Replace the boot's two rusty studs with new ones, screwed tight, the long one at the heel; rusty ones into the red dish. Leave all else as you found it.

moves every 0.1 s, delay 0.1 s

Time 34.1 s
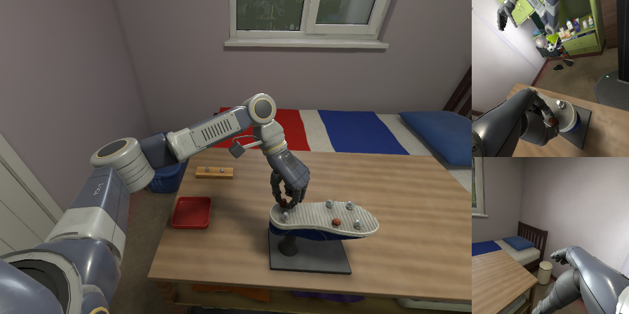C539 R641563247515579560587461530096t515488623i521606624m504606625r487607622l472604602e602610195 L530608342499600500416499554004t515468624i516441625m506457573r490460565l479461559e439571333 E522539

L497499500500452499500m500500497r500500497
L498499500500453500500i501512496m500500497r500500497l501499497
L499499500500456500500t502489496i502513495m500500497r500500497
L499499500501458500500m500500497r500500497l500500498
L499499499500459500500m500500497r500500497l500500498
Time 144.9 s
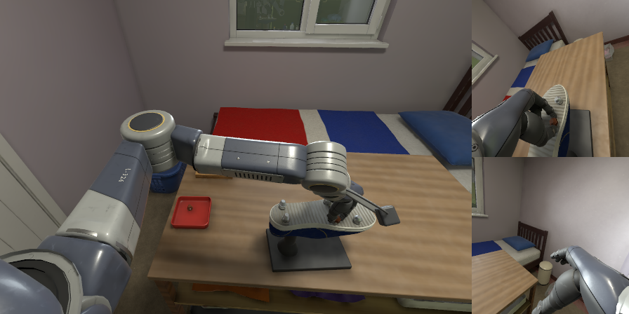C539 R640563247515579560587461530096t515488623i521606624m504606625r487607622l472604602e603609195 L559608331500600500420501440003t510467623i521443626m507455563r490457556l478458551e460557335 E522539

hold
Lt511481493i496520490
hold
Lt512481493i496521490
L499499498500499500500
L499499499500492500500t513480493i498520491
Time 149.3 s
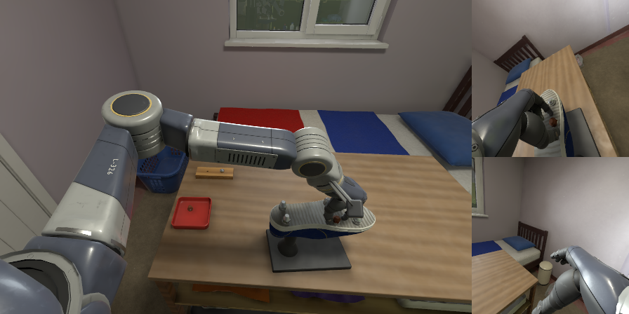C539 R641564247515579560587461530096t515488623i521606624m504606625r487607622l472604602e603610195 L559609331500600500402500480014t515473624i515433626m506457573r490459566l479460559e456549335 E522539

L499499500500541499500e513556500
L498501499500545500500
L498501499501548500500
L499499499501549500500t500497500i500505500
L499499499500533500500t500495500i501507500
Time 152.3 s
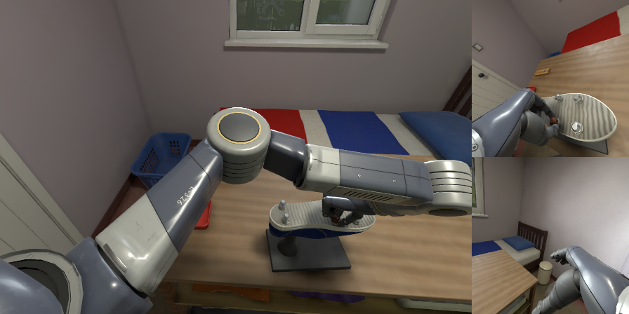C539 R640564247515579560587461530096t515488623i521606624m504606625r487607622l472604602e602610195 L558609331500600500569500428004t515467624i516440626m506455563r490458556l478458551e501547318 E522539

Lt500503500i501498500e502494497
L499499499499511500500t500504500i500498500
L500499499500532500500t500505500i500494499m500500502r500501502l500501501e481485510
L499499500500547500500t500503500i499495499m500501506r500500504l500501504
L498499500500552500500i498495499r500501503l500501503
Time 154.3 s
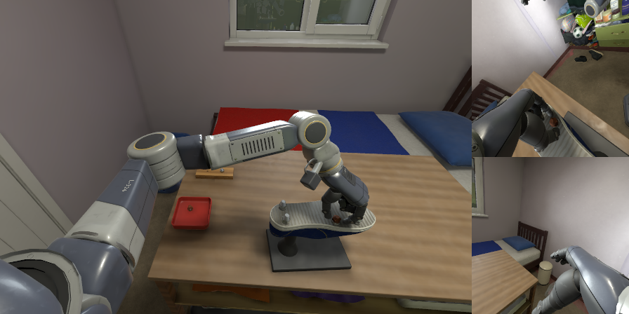C539 R641563247515579560587461530096t515488623i521606624m504606625r487607622l472604602e603610195 L559608331500600500412500547013t515473624i515433625m506457574r490460566l479461559e462569335 E522539

L499499498500522500500
L498498499501506499500
hold
Lt500496500i500504500
hold
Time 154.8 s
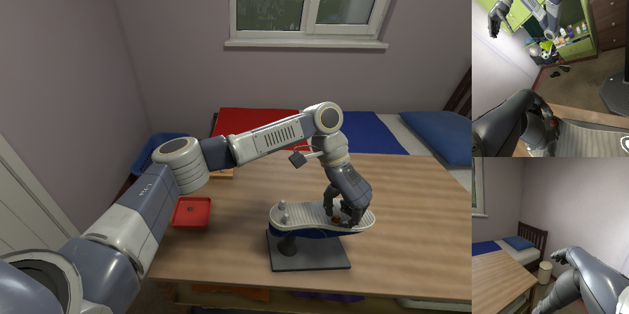C539 R640563247515579560587461530096t515488623i521606624m504606625r487607622l472604602e603610195 L559608330501600500437501577013t515473624i515433625m506457574r490460566l479461559e472570333 E522539

Li500504500
Lt500497500i500504500
Lt500501500i500504500
Li500505500
Li500505500
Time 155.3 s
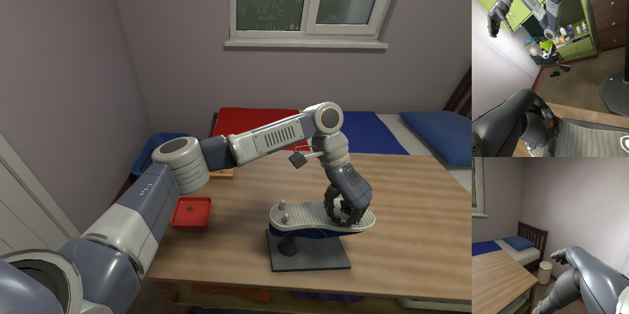C539 R640563247515579560587461530096t515488623i521606624m504606625r487607622l472604602e603610195 L559608331500600500436500577007t515470624i515439625m506457574r490460566l479461559e472570333 E522539

Li500503500
L499500500t501495499i501505498m500500499
Lt501489497i502510496m500500497r500500497l500500498
Lt501484496i502514494l501500497
Lt501486496i502513495m500500497r500500497
Li502513495m500500497r500500497l501499497
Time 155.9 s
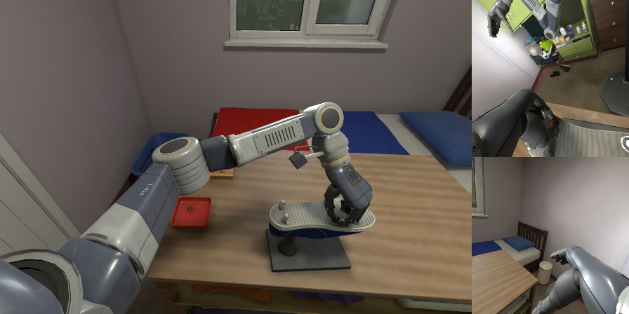C539 R640563247515579560587461530096t515488623i521606624m504606625r487607622l472604602e603610195 L559608331500600500436500577005t515469624i516442625m506456572r490460564l479461558e472570333 E522539

Lm500500497r500500497
Lm500500497l500500498
Lm500500497r500499497l500500498
hold
L498499500500490500500m500500497r500499497l500499498
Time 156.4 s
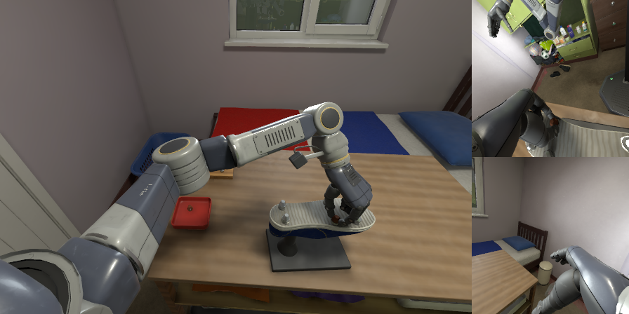C539 R640563247515579560587461530096t515488623i521606624m504606625r487607622l472604602e603610195 L559608331500600500436500577004t515469624i516442625m506456568r490460559l479460554e472570333 E522539

L499500500500469501500e472500505
L499499501500454500500t501488497i502512496m500500497r500499498l500499498
L498499501500453499500e466489505
L498499501500455499500m500499498r500499499l500499499
L499500501500457500500t501489497i502512496r499499499
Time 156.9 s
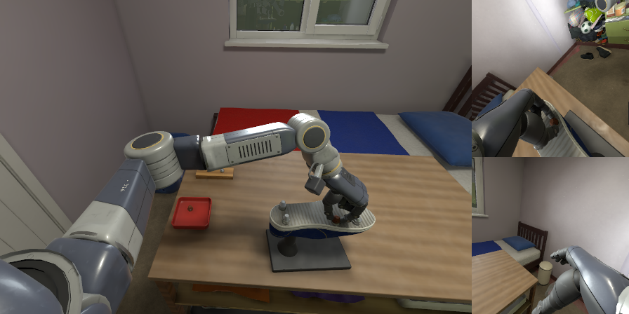C539 R640564247515579560587461530096t515488623i521606624m504606625r487607622l472604602e603610195 L559609331500600500402500522004t515468624i516442625m506456564r490458556l478459551e459568335 E522539

L499500501500459500500m500499499
L498500500500460500500
L498500500500459500500
L498500501500457500500
L498500501500453500500
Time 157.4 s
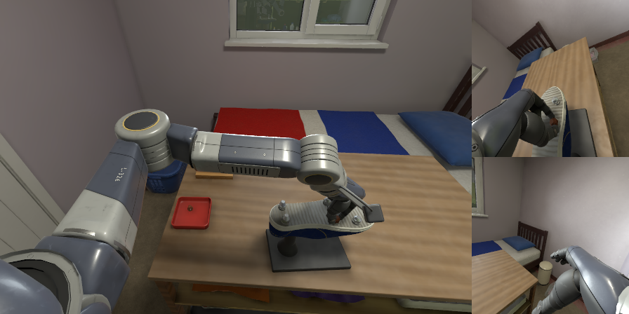C539 R641564247515579560587461530096t515488623i521606624m504606625r487607622l472604602e603610195 L559609331499600500415500447005t514468624i516442625m506455563r490458556l478458551e458557336 E522539

L498500501500449500500e543489492
L498500500500447500500
L498500500500447500500e549498485
L498500500500447500500
L497500499500447500500e546496478
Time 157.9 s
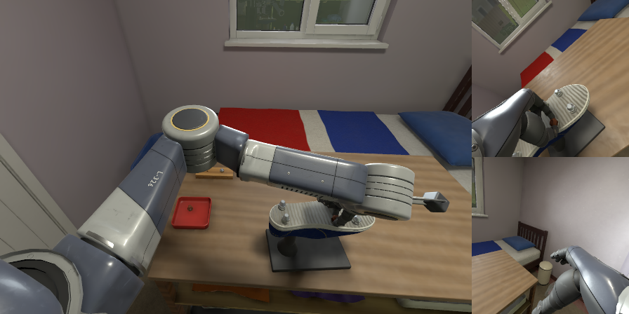C539 R640564247515579560587461530096t515488623i521606624m504606625r487607622l472604602e603610195 L559608332500600500495500400005t514469624i516443625m506455563r490458556l478458551e480552331 E522539

L497501499500447501500t504487496r500499500e544484473
L497500499500448501500t503489497i501509497e540480470
L498499498500465500500t501496499i500504499e526485478
Lt499500500i500499500r500501500
Lt499502500i500499500e503494496
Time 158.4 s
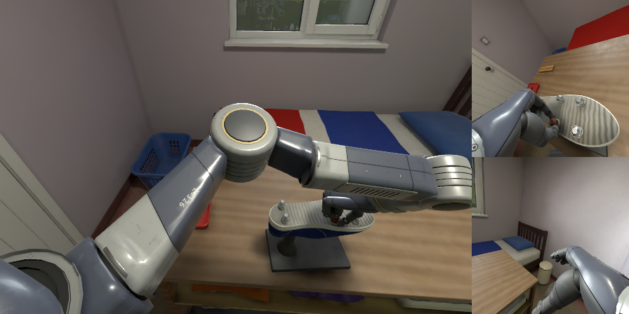C539 R640564247515579560587461530096t515488623i521606624m504606625r487607622l472604602e602610195 L558608331499600500570500428006t514469624i516442626m506455563r490457556l478458551e500546318 E522539

L498500499500502500500t500503500i500498500
L499499500500519500500t500504500i500496500e490490505
L500499500500540499500t500504500i499492500m500502503r500500503l500501503
L498499500500550499500t501501500m500501503r500501504
L498499500500553500500i499496500m500501507r500502507l501502506
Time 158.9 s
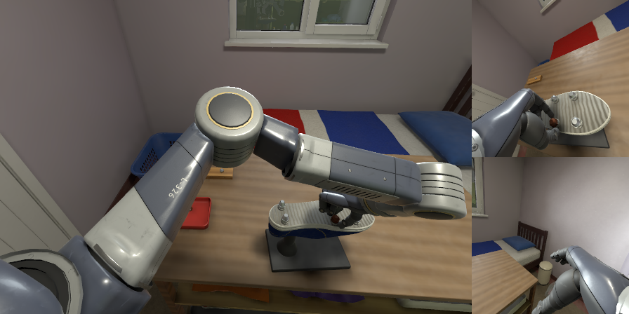C539 R640564247515579560587461530096t515488623i521606624m504606625r487607622l472604602e602610195 L558609332500600500527500404014t514474624i515434625m506456565r490458559l478459553e491540323 E522539

L499499500500553500500m500499505e456491518
L500499499500553499500m500500504r500500504l500500503
L500500498500553499500m500500502r500500502l500500502e452500515
L499500499500552500500t501500500m500500502r500500502
L499499500500548500500m500500502r500500502e460510510
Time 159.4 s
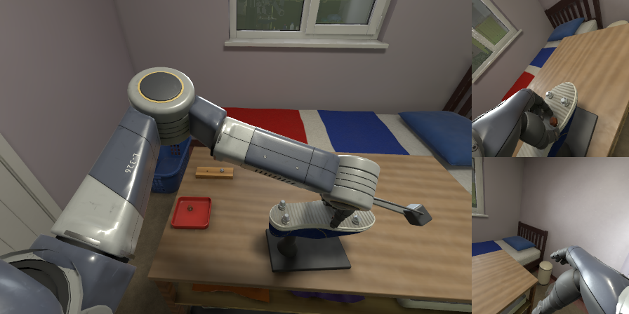C539 R640563247515579560587461530096t515488623i521606624m504606625r487607622l472604602e603610195 L559609331499600501433500426014t514473624i515433626m507456571r490460565l478461558e466538331 E522539

L499499500499542499500m500500502l501500501
L500499500499538499500m500500502
L500499500499537499500m500500502
L499499500500537499500
L499499500501537500500
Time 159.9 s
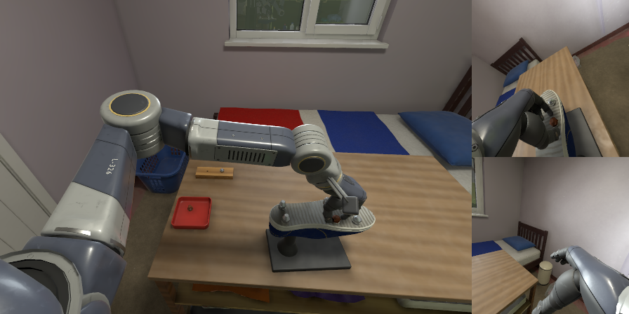C539 R641563247515579560587461530096t515488623i521606624m504606625r487607622l472604602e603610195 L559608331500600500401500484014t515474624i515433625m507457573r490460566l479461559e456548335 E522539

L499500499501540500500e513551502
Re500500501 L499500499500544500500e523552498
L498501500500548500500
L499500499500550500500t500499500i500502500
L499500498500537500500t500496500i500505500
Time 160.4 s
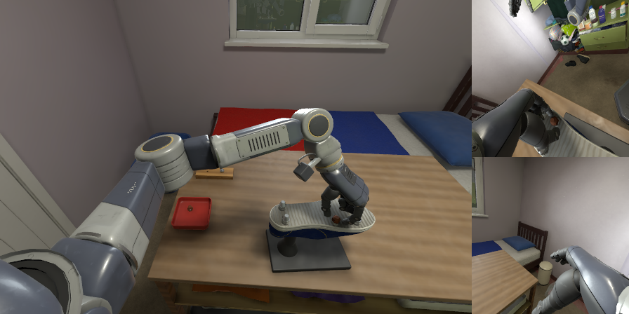C539 R641564247515579560587461530096t515488623i521606624m504606625r487607622l472604602e603610195 L559609331500600500421500561014t515474624i515433625m507457574r490460566l479461559e464569334 E522539

L499499499i500505500
Lt500496500i501506500
Lt500496500i501506500
Li501506500
L499500500501498500500t500496500i500501499
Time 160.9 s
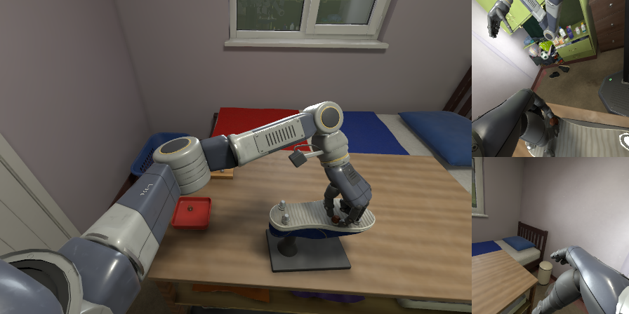C539 R640563247515579560587461530096t515488623i521606624m504606625r487607622l472604602e603610195 L559608331500600499437500578006t515469624i516439626m507456574r490460566l479461559e473569333 E522539

L499500500501483500500t500498499i501506498e483499504
L498500500500462500500t500493498i501510497m500500498r500500498l500500499
L497499500500453499500t501488496i502514496m500500497r500500497l500500497e460495506
L498499500500453499500t502487496i502514495m500500497
L498499500500456500500m500500497r500500497e479478503
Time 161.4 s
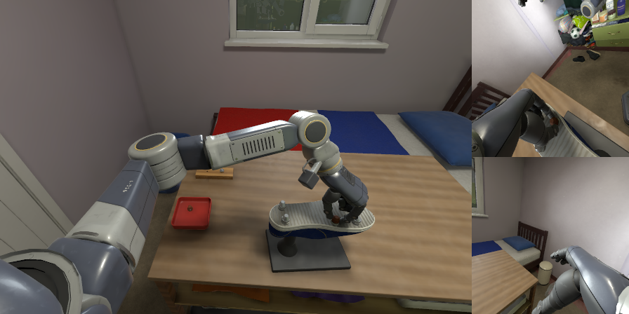C539 R640564247515579560587461530096t515488623i521606624m504606625r487607622l472604602e602610195 L559609331500600500403500525004t514467624i516441626m507456571r490460563l479460557e458567335 E522539

Re501500500 L498499500500459500500t502489497m500500497r500500497l501499498
L498499499500460500500m500500497l501499498e499479500
L498499499500459500500m500500497r500500497l501499498
L498499499500458500500m500500497l500500498
L498499499501457500500m500500497r500499497l500500498
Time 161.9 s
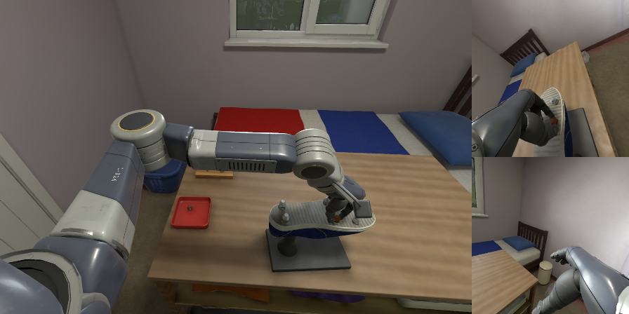C539 R640563247515579560587461530096t515488623i521606624m504606625r487607622l472604602e603609195 L559608331500600499410499457004t514467624i516441626m507456567r490460560l479459554e456557335 E522539

L499500499501452500500
L499499499500448500500m500500497r500499498l500499498e546489491
L499499499500447501500
L499499499501446501500
L499499499501446501500t503488496m500499499r500499499e550503480
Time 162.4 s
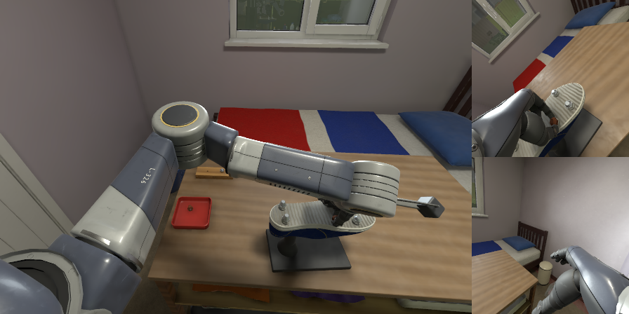C539 R641563247515579560587461530096t515488623i521606624m504606625r487607622l472604602e603610195 L559608331501600500491500400004t514468624i516442625m507456563r490459557l478459551e482552330 E522539

L498500499500446501500e548491475
L498500499500446501500e543481471
L499499498500452501500t502491498i501508498e538481470
L500498498500472501500t500497500i500502500e523487479
L500498499500491500500t500501500i500499500
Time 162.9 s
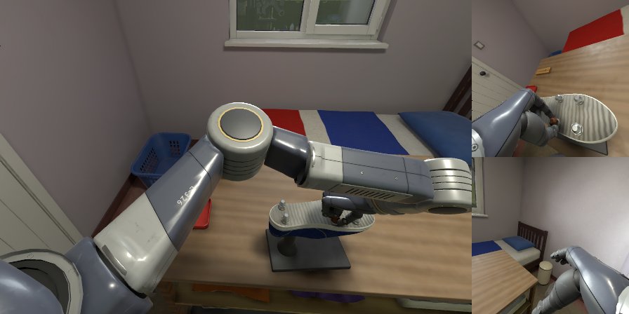C539 R640564247515579560587461530096t515488623i521606624m504606625r487607622l472604602e602610195 L558608331500600500569500427005t513468624i516440626m507455563r490458556l478459551e501545318 E522539

Lt501503500i500499499e503495496
L498499499499505500500t501504500i500498499
L499499499500525500500t501504500i500495500m500501501r500500501e486486507
L499500500500544500500i499494500m500502504r500502503l501502503
L497499500500551500500t501501500m499501507r500502506l500502505
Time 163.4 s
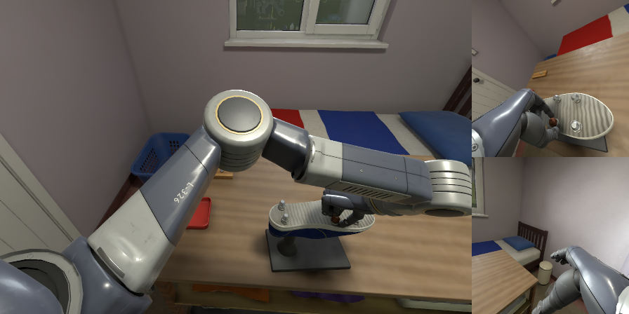C539 R640564247515579560587461530096t515488623i521606624m504606625r487607622l472604602e602610195 L558609331500600500540500408012t514473624i515435625m507456564r490459558l479459552e494539320 E522539

L498499499500552500500r500501504l500502504
L499499499500553500500m500500503r500500503e456493518
L499499499500553500500m500500502r500500502l500500502
L499499499499553500500i500501500m500500502e452502515
L499500499499551499500m500500502r500500502
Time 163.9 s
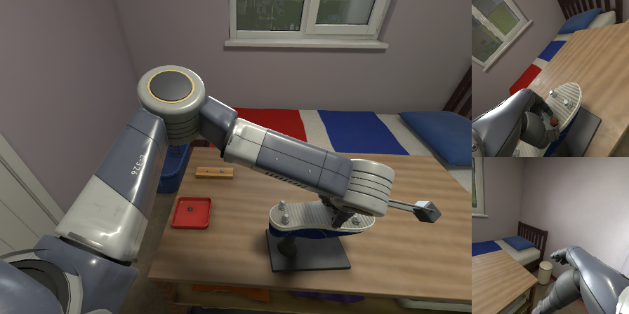C539 R640564247515579560587461530096t515488623i521606624m504606625r487607622l472604602e602610195 L559608331499600500453500412013t515473624i515433625m506457570r490460563l478461557e475536329 E522539

L499500499500545499500m500500502r500500502l501500502e463513510
L500499500500540499500m500500502
L500499500499538499500m500500502r500500502
L499499500499537500500m500500502l500500501
L499500500500536500500
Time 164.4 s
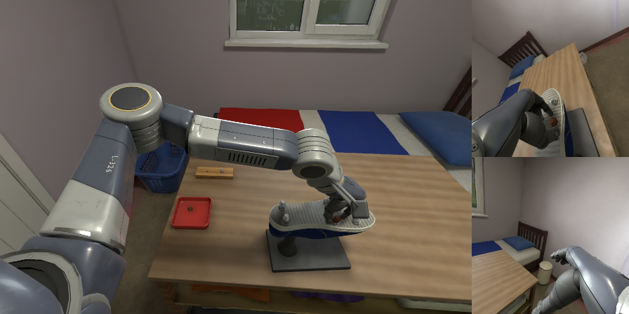C539 R641564247515579560587461530096t515488623i521606624m504606625r487607622l472604602e603610195 L559608331500600500404500474013t515473624i515433625m507457572r491460566l479461559e457544334 E522539

L499500500501538499500m500499502e502546505
Re501500500 L499499500501542499500e513555501
L498501500500544500500
L498501499500548501500
L500499498501548500500
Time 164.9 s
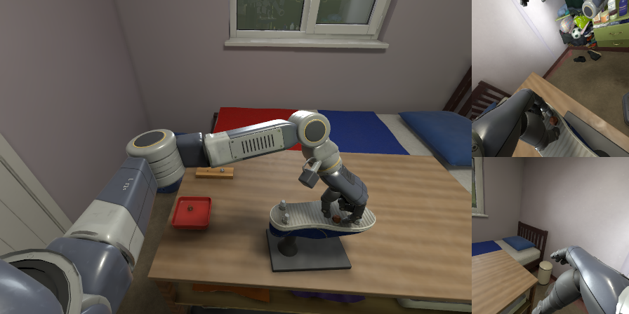C539 R641563247515579560587461530096t515488623i521606624m504606625r487607622l472604602e603610195 L559608331500600500418500557013t515473624i515433625m507456574r491460566l479461559e465568334 E522539

L500499498500531499500
L498499499500511500500
L497499500501502500500
Lt500496500i500504500
Li500505500
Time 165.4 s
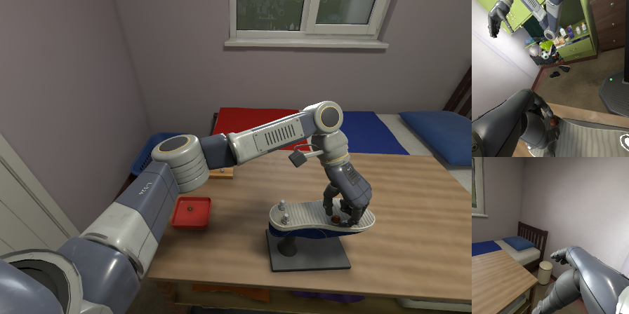C539 R640563247515579560587461530096t515488623i521606624m504606625r487607622l472604602e603610195 L559608331500600500437500577012t515472624i515434625m507456575r491460566l479461559e472568333 E522539

Lt500496500
Lt500496500i501505500
Li501505500
Lt500501500i501505500
Lt500497499i500503499m500500499
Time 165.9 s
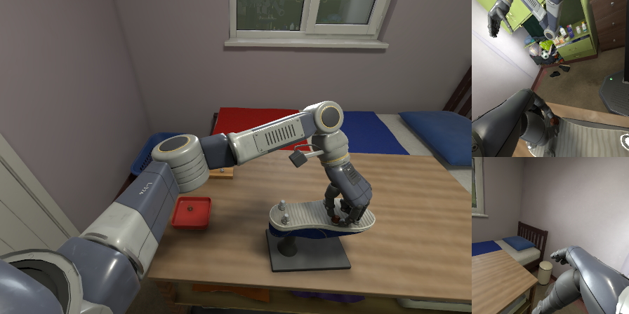C539 R640563247515579560587461530096t515488623i521606624m504606625r487607622l472604602e603610195 L559608331500600500436500577006t515468625i516439626m507456575r491460566l479461559e472568333 E522539

Lt501492498i501507497m500500498r500500498l500500498
Lt502487496i502511495m500500497r500500497l501500497
Lt501487496i502512496m500500497
Lm500500497r500500497l501499497
Lm500500497r500500497
Lm500500497l500500498
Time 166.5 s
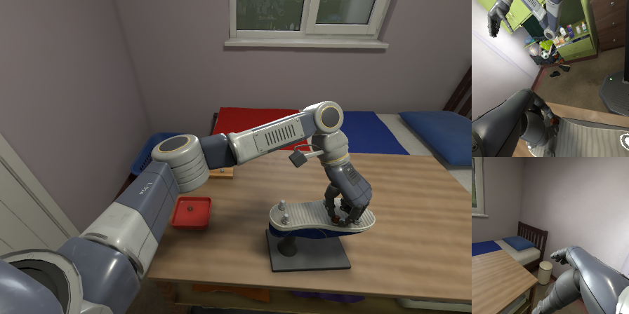C539 R640563247515579560587461530096t515488623i521606624m504606625r487607622l472604602e603610195 L559608331500600500436500577004t515467624i516440625m507456571r491460562l479460556e472568333 E522539

Lm500500497r499500497l500500498
hold
L498500499500496500500m500500497r500499497l500499498
L498500500500477500500
L498500500500458500500t502488497m500500497r500499498l500499498e463497507
L497499500500453500500
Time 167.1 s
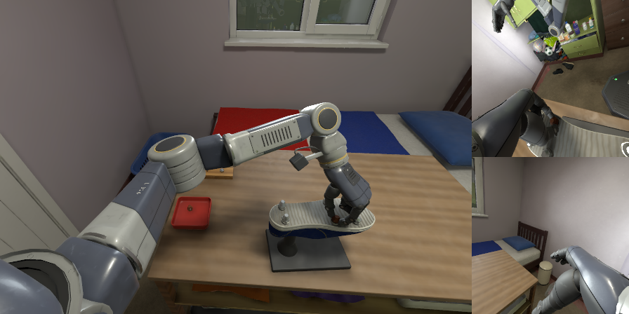C539 R640563247515579560587461530096t515488623i521606624m504606625r487607622l472604602e602610195 L559608331500600500426500567004t515467624i516441625m507456566r490459558l479459553e468569334 E522539

L498499500500456500500m500499498r499499499l500499499
L498500500500458500500
L498500500500459499500e489475501
L498500499500460499500m500500499r500498499e499479500
L498500499500460500500
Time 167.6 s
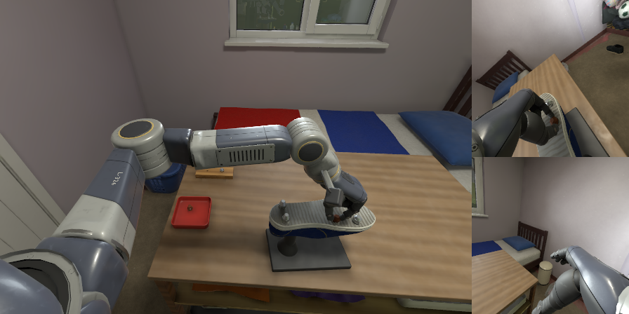C539 R641564247515579560587461530096t515488623i521606624m504606625r487607622l472604602e602610195 L559608331500600500400500490004t515466624i516440625m507455563r490458557l478458551e455560336 E522539

L498500500500458500500
L498500499500455500500e530484496
L498500499500451500500
L499500499500448501500e548490490
L499500499500446500500
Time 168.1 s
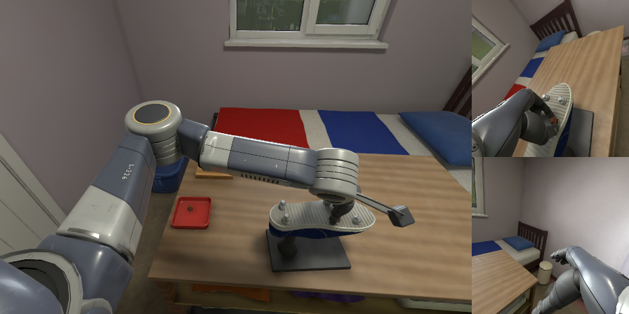C539 R641563247515579560587461530096t515488623i521606624m504606625r487607622l472604602e603610195 L558608331500600500439500420004t515466624i516440625m507455563r490457556l478458551e466552334 E522539

L498500499500446500500e551501483
L498500499500446501500e549500479
L498500499499446501500e548490474
L498501499500447501500e543482470
L498500499500456500500t501493498i501507498e534484473
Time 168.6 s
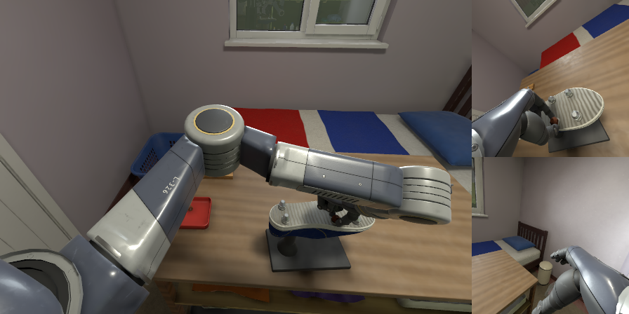C539 R640564247515579560587461530096t515488623i521606624m504606625r487607622l472604602e602610195 L558608331500600500545500411004t515467624i516441625m507455563r490457556l478458551e497547321 E522539

L499499499500476500500t500499500i500501500e518490483
Lt500501500i500499500
Lt501502500i500497500e502494496
L498500499500510499500t501503500i500496500
L499499499500530499500t500504500i499495500m500500502r500501501l500501501e482485509
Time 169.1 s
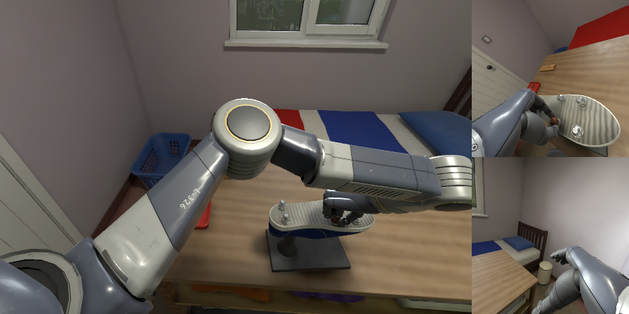C539 R640563247515579560587461530096t515488623i521606624m504606625r487607622l472604602e603610195 L558608331499600500570500429007t515469625i516439625m507455563r490457556l478458551e501543316 E522539

L499500500500546500500i499496500r500500503l500500503
L498499501500552500500m500502507r500501504l500501503
L499499500500553500500m499501504r500503505l501503504
L499499499500553500500m499503505r500502506l501502505e455493518
L499499499499553500500m500501504l500500503
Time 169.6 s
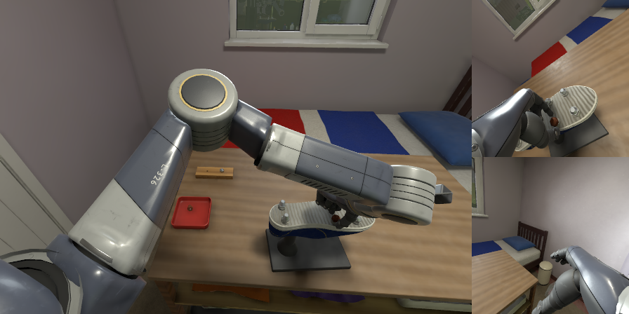C539 R640563247515579560587461530096t515488623i521606624m504606625r487607622l472604602e603609195 L558608331499600500497500400013t515473625i515433626m507457568r490459560l478460554e485536325 E522539

L499499499499553499500r500499503l500499503e451503515
L499499499500551499500r500500502l500500502
L500499500500545499500m500499502e465515510
L500500500499539499500
L500499501499537499500
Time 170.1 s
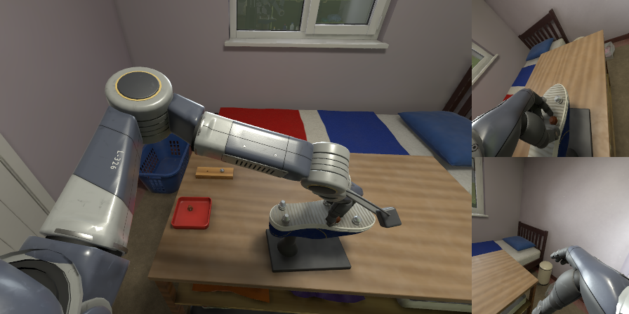C539 R641563247515579560587461530096t515488623i521606624m504606625r487607622l472604602e603610195 L559608331499600500416500445013t515473625i515433626m507458572r490460566l478461559e461538332 E522539

L499499501500537499500m499499502
L499500500501537500500
L499500499501539500500e505554505
L499499499500542500500e518564500
L498500500500545500500
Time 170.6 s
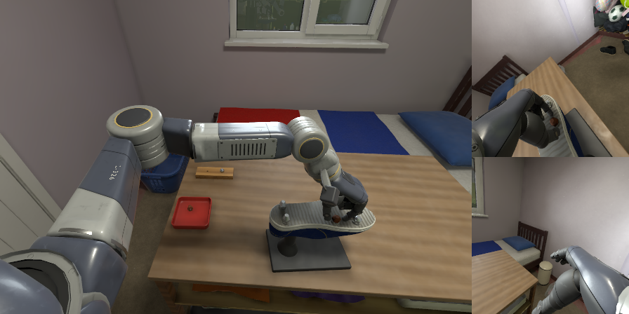C539 R641563247515579560587461530096t515488623i521606624m504606625r487607622l472604602e603609195 L559608331500600500401500513013t515473625i515433626m506457574r490460566l478461559e456558336 E522539

L498501500500550500500
L499500499501546500500t500494500i500506500
L499499498501526499500
Lt500494500i500506500
Li501506500
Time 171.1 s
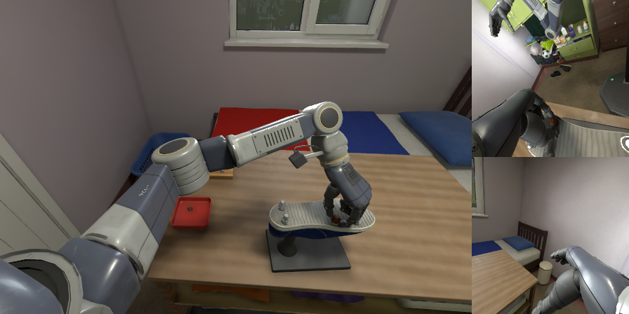C539 R640564247515579560587461530096t515488623i521606624m504606625r487607622l472604602e602610195 L559608331500600500437500577008t515469625i515437626m506456574r490460566l478461559e472570333 E522539

Lt501500500i501506500
L499500500500499501500t501495498i501505498m500500499
L499500500500492501500t501490497i501510496m500500497r500500498l501500498
L499500500501473500500t501485495i502513494r500500497
L498499500501456500500m500500497l501499497e460501506
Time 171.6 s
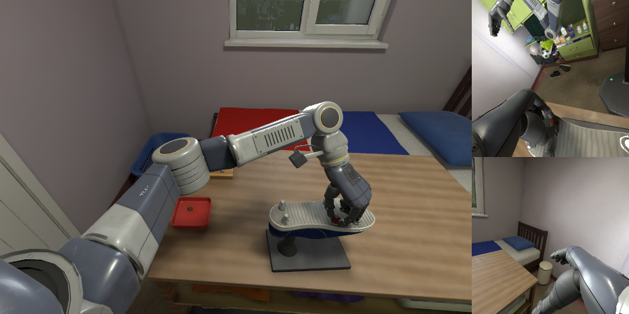C539 R640564247515579560587461530096t515488623i521606624m504606625r487607622l472604602e602610195 L559608331500600500433500574004t515468624i516440626m506456574r490460565l478461559e471570333 E522539

L497499500500452499500i502512496m500500497r500500497
L498499500500454499500t502487496m500500497r500500497l501500498e473486503
L499499500500457500500t502488497m500500497l500500498
L499499500500459500500m500500497r500500497l500500498
L498499500500459500500
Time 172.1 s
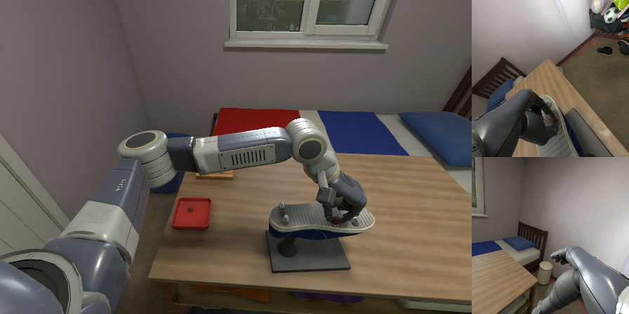C539 R640564247515579560587461530096t515488623i521606624m504606625r487607622l472604602e602611195 L559609331499600500400499501003t515466624i516440625m506456569r490460561l479460555e456567335 E522539

L498499500500458499500m500500497r500499497l500499498
L499499500500457499500
L498499500500453500500i502514495m500500497r500499498l500499498e534486496
L498499500500449500500
L499499500500447500500m500499497r499499499l500499498e549493489
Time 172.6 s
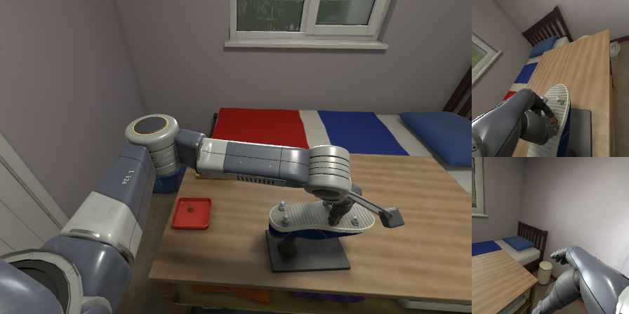C539 R641563247515579560587461530096t515488623i521606624m504606625r487607622l472604602e603610195 L559608331500600500438500422003t515466624i516440625m506456565r490459557l478459552e469556334 E522539

L499499500500447500500
L498499499500447500500e549501482
L498500499500446500500i502512496r500499499e546491478
L498500499500446501500e544478473
L498500499500448501500t502488496i502511496e540475470
